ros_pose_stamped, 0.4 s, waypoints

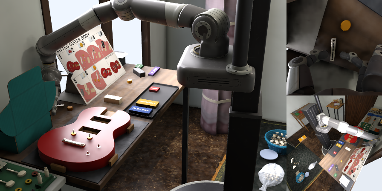R 774 1 28, 1 0 -100, -21 98 0, 32, tips 0 -29 158, 30 124 158, 0 26 160, -30 124 157. Base. Camera -62 1448 855, 24 -86 -45, -97 -25 -3
pose: {position: {x: 0.7738, y: 0.0012, z: 0.0279}, orientation: {x: -0.103, y: 0.995, z: 0.001, w: 0.003}}
gripper: {position: 0.0319}
thumb: {thumb_x: 0.0000, thumb_y: -0.0289, thumb_z: 0.1579}
index: {index_x: 0.0303, index_y: 0.1239, index_z: 0.1578}
middle: {middle_x: 0.0000, middle_y: 0.0263, middle_z: 0.1603}
ring: {ring_x: -0.0303, ring_y: 0.1245, ring_z: 0.1567}
base: {forward: 0.0000, left: 0.0000, turn_left: 0.000}

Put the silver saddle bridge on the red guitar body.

pose: {position: {x: 0.7738, y: 0.0012, z: 0.0027}, orientation: {x: -0.103, y: 0.995, z: 0.001, w: 0.002}}
thumb: {thumb_x: 0.0000, thumb_y: -0.0286, thumb_z: 0.1574}
index: {index_x: 0.0303, index_y: 0.1253, index_z: 0.1571}
middle: {middle_x: 0.0000, middle_y: 0.0269, middle_z: 0.1599}
ring: {ring_x: -0.0303, ring_y: 0.1245, ring_z: 0.1566}
base: {forward: 0.0001, left: 0.0000, turn_left: 0.000}
